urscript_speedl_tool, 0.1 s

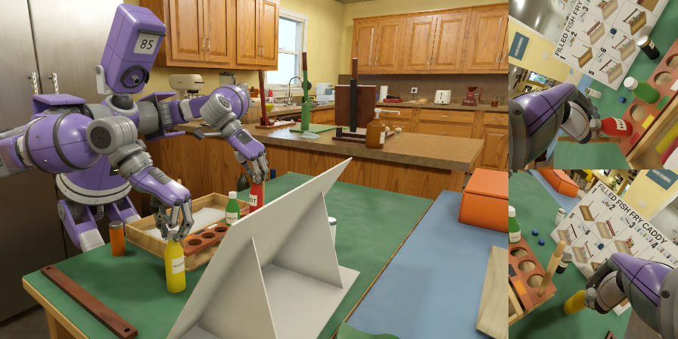R -160 297 616, 0 100 0, 97 0 -24, 12, tips 16 30 124, 25 57 125, 7 58 125, -10 43 56. L 8 268 914, 29 92 25, -67 0 75, 13, tips 14 -31 124, 24 -59 126, 6 -58 126, -10 -43 56. Base. Camera 424, 0 26 97, 100 -1 0

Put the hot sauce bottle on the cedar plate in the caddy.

speedl(in_tool([0.000, 0.000, 0.000, 0.00, 0.00, 0.00]), a=5) # right
rq_move(253) # right
set_thumb([0.000, 0.000, 0.000]) # right
set_index([0.000, 0.000, 0.000]) # right
set_middle([0.000, 0.000, 0.000]) # right
set_ring([0.000, 0.000, 0.000]) # right
speedl(in_tool([0.010, 0.006, 0.024, 0.00, 0.00, 0.00]), a=5) # left
rq_move(255) # left
set_thumb([0.000, 0.000, 0.000]) # left
set_index([0.000, 0.000, 0.000]) # left
set_middle([0.000, 0.000, 0.000]) # left
set_ring([0.000, 0.000, 0.000]) # left
set_base([0.000, 0.000, 0.00])
